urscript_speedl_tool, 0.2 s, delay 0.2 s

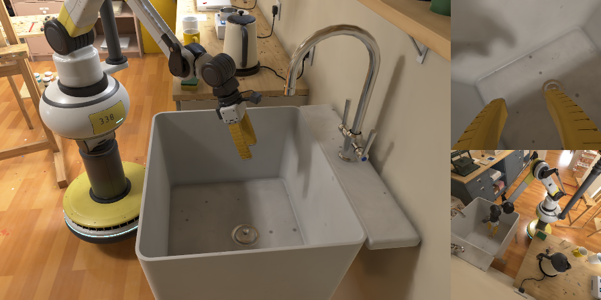R 76 627 797, 36 92 -15, -24 -6 -97, 59. Camera 1443, 0 62 79, 100 0 0

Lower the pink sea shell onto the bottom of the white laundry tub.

speedl(in_tool([-0.033, -0.161, -0.215, 0.20, -0.06, -0.48]), a=5)
rq_move(121)
